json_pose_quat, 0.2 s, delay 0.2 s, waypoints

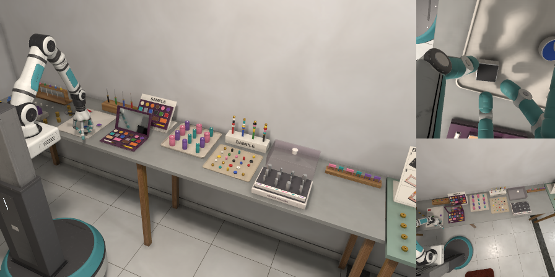R 489 49 40, 0 0 -100, 82 -58 0, 37, tips 0 -27 147, 111 -36 131, 16 22 146, -15 22 146, -113 -36 129. Base. Camera -910 -1374 1219, 78 32 -55, 40 -92 4
{"arm": {"position": [0.489, 0.049, 0.040], "rotation": [0.001, 0.888, 0.460, -0.001], "gripper": 0.037, "thumb": [0.000, -0.027, 0.147], "index": [0.111, -0.036, 0.131], "middle": [0.016, 0.022, 0.146], "ring": [-0.015, 0.022, 0.146], "little": [-0.113, -0.036, 0.129]}, "base": [0.000, 0.000, 0.000]}

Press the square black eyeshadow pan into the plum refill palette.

{"arm": {"position": [0.489, 0.049, 0.027], "rotation": [0.001, 0.879, 0.476, -0.001], "gripper": 0.019, "thumb": [0.000, -0.016, 0.147], "index": [0.112, -0.036, 0.130], "middle": [0.011, 0.015, 0.147], "ring": [-0.010, 0.015, 0.147], "little": [-0.112, -0.037, 0.130]}, "base": [0.000, 0.001, 0.000]}
